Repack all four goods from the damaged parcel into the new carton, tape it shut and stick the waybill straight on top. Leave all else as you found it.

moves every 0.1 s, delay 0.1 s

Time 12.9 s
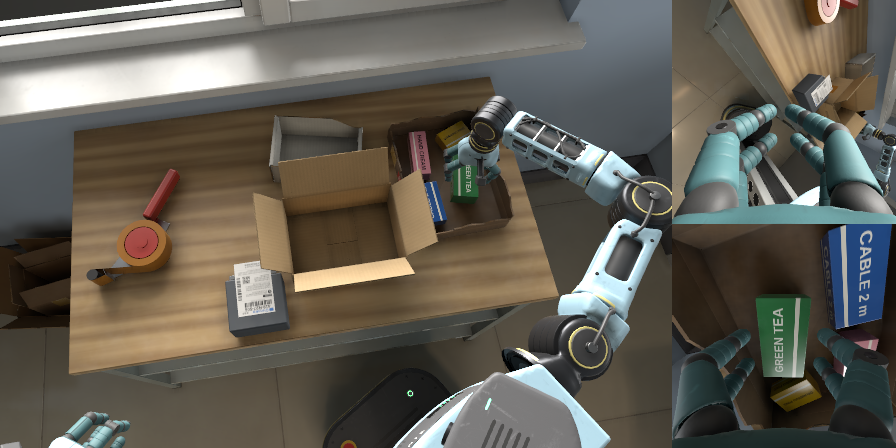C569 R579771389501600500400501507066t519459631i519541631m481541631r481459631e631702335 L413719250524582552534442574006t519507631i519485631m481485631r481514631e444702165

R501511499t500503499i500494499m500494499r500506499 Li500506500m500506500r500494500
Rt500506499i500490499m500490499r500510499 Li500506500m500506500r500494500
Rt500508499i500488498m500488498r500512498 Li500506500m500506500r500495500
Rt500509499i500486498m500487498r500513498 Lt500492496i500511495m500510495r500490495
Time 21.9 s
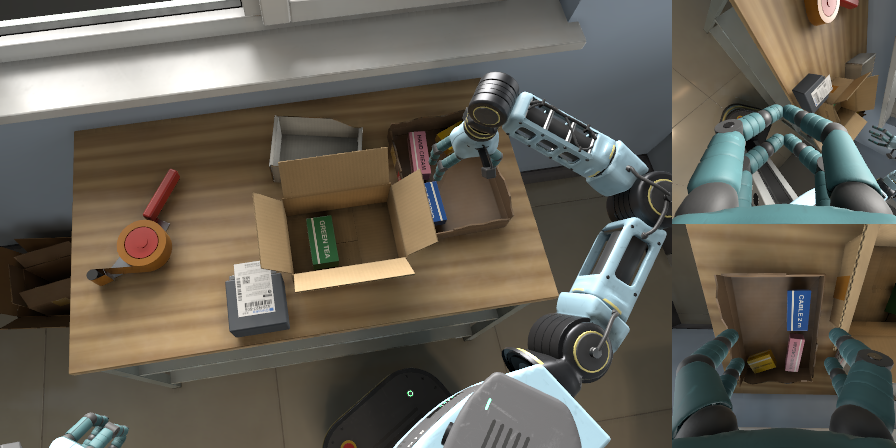C569 R566738375500600500402500481095t519444631i519555631m481556631r481445631e630696336 L413719250525582552534442574000t519505630i519492630m481493630r481506630e444702165

R501563499
R501547499
R501526499
hold
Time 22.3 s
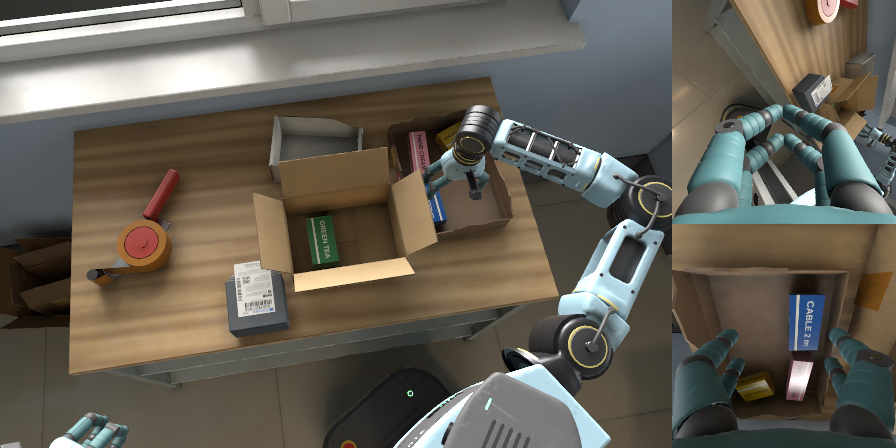C569 R566759375500600499402500481095t519444631i519555631m481556631r481445631e632701335 L413719250524582552534442574000t519505630i519492630m481493630r481506630e444702165

R501502499
hold
hold
R498510498e497497502 Le500500501
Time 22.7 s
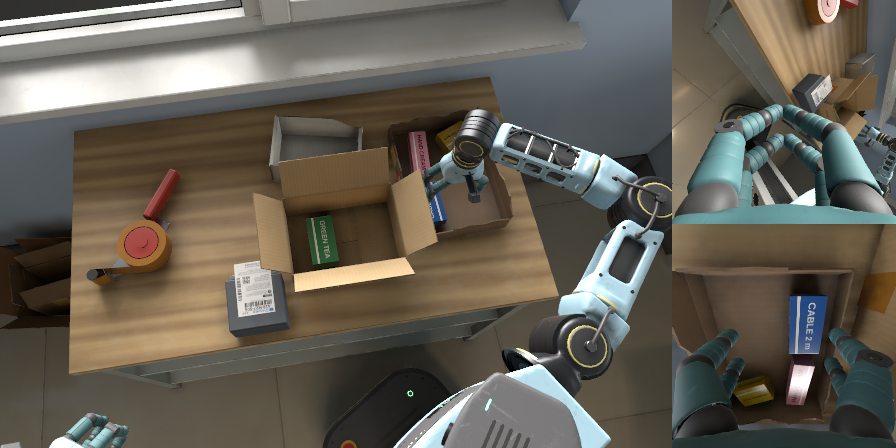C569 R566761375500600500402500481095t519444631i519555631m481556631r481445631e632701335 L413719250524582552534442574000t519505630i519492630m481493630r481506630e444702165

R494521497
R489529496
R486530496
R488527497
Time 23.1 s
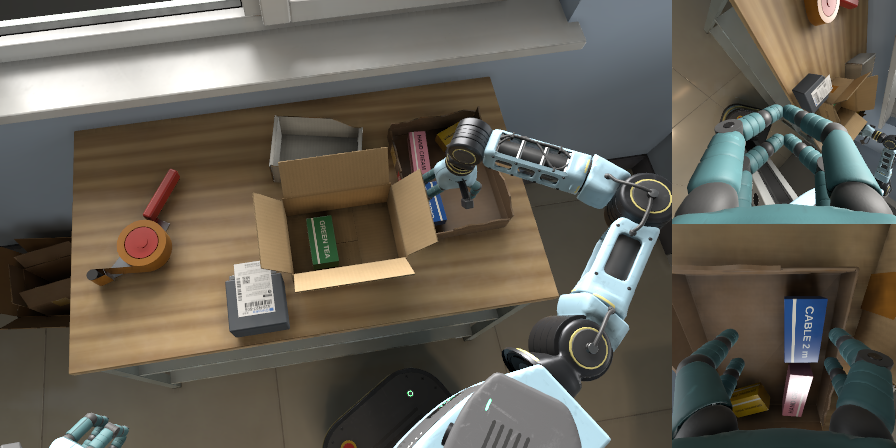C569 R564768374500600500402500481095t519444631i519555631m481556631r481445631e630701336 L413719250524582552534442574000t519505630i519492630m481493630r481506630e444702165

R493523498
R498521499
R500519499
R500513499
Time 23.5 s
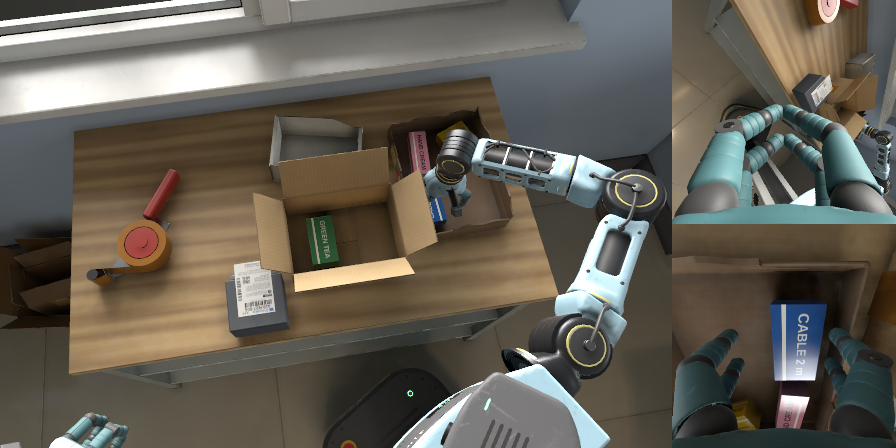C569 R561777374500600500402500481095t519444631i519555631m481556631r481445631e627702338 L413719250524582552534442574000t519505630i519492630m481493630r481506630e444702165

hold
hold
Rt500506500i500495500m500495500r500505500
Rt500512500i500489500m500489500r500511500
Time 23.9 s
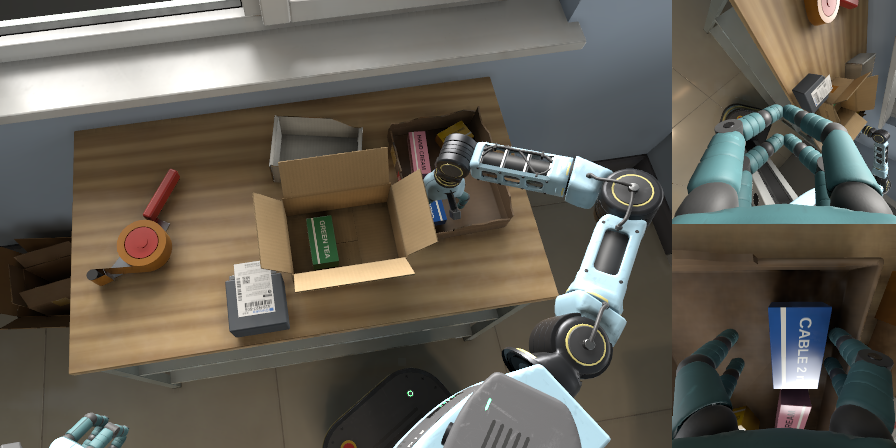C569 R561779374500600500402500481095t519445631i519555631m481555631r481445631e626703339 L413719250524582552534442574000t519505630i519492630m481493630r481506630e444702165

R501500500t500512500i500489500m500489500r500511500
Rt500512500i500489500m500489500r500511500
Rt500512500i500489500m500489500r500511500
Rt500512500i500489500m500489500r500511500 Lt500499500
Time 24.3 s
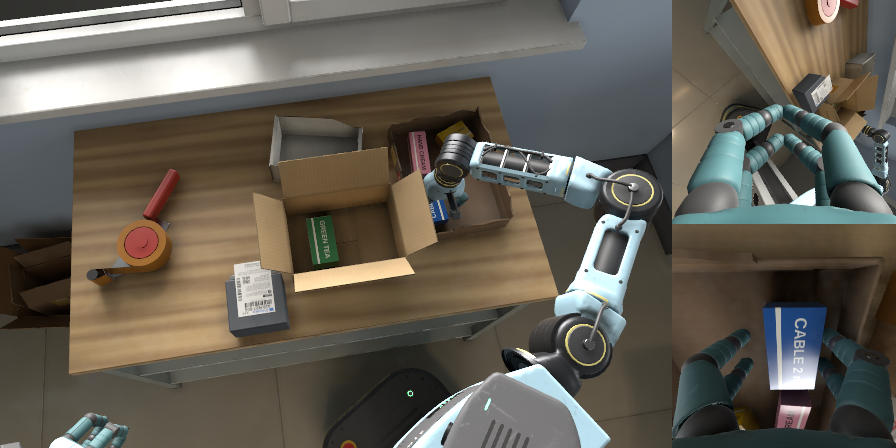C569 R561779374500600500402500481068t519459631i519544631m481544631r481457631e626703339 L413719250524582552534442574000t519505630i519492630m481493630r481506630e444702165

Rt500505500i500489500m500489500r500512500
Rt500505500i500495500m500495500r500505500 Lt500499499
Rt500501500i500501500m500500499r500505500 Lt500498499
Rt500504499i500495499m500495499r500504499
Rt500508498i500488498m500488498r500510498
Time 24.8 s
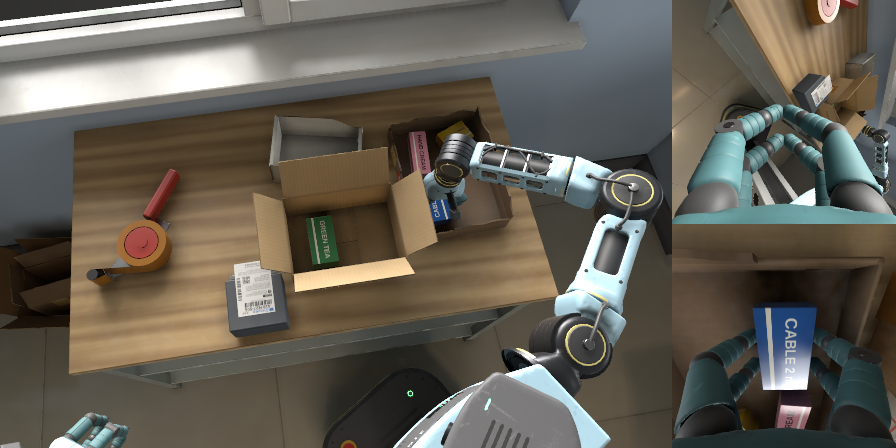C569 R561779374500600500402500481052t519468631i519536631m481536631r481467631e626703339 L413719250524582552534442574000t519505630i519492630m481493630r481506630e444702165

Rt500511498i500482497m500482497r500514497
hold
Rm500484497
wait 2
R503493500
R506486500
R512475501
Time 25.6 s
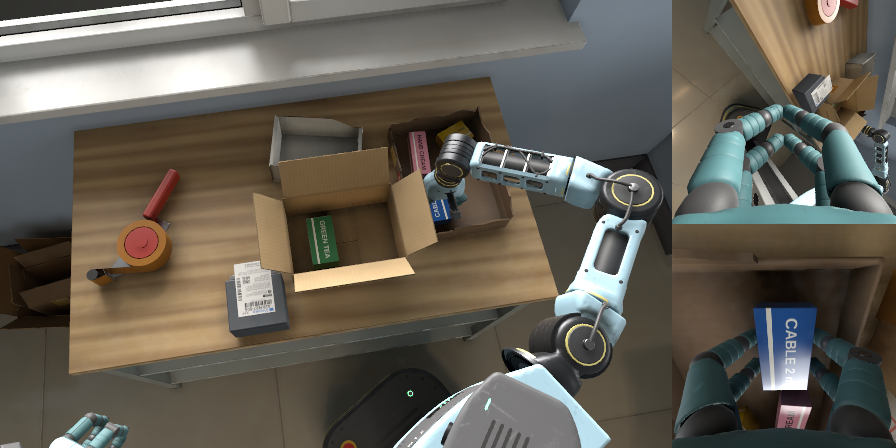C569 R561779374500600500402500481049t519469631i519534631m481534631r481468631e626703339 L413719250524582552534442574000t519505630i519492630m481493630r481506630e444702165

R517467502
R514461502
R508457501
R502447500
